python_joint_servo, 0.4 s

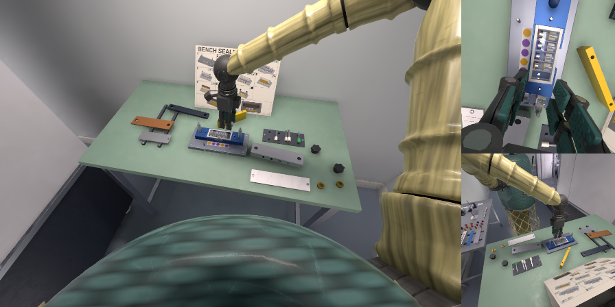R joints 120 21 47 107 -67 -55 0, 694 -23 139, 1 0 -100, 93 -38 1, 37. Torso joints 715. Base. Head -3 54. Camera 123 -4 694, 59 -3 -81, -5 -100 0
arm.servo_j([2.103, 0.367, 0.824, 1.869, -1.177, -0.957, 0.005])
arm.gripper.move(0.037)
torso.move(0.715)
base.move(0.000, 0.000, 0.000)
head.move(-0.055, 0.940)

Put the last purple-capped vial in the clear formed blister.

arm.servo_j([2.021, 0.335, 0.818, 1.822, -1.232, -0.921, -0.116])
arm.gripper.move(0.031)
torso.move(0.716)
